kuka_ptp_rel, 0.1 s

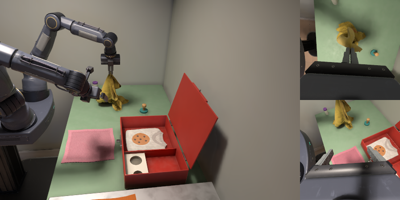R joints 41 10 29 102 23 61 -95, 450 -214 280, 25 66 -71, 94 -35 0, 110. L joints -37 41 -24 70 -18 83 111, 530 123 266, 0 26 -96, 100 0 0, 3. Torso joints 493. Base. Camera 529 -1135 815, 18 84 -51, 98 -16 7

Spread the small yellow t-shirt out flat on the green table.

R: PTP_REL {A1 -0.47, A2 -0.02, A3 -0.67, A4 0.11, A5 0.18, A6 -0.04, A7 -0.30}
L: PTP_REL {A1 0.08, A2 0.09, A3 -0.03, A4 0.02, A5 0.03, A6 -0.14, A7 -0.05}
L: GRIP(2.8)
SET_torso({t1 9.9})
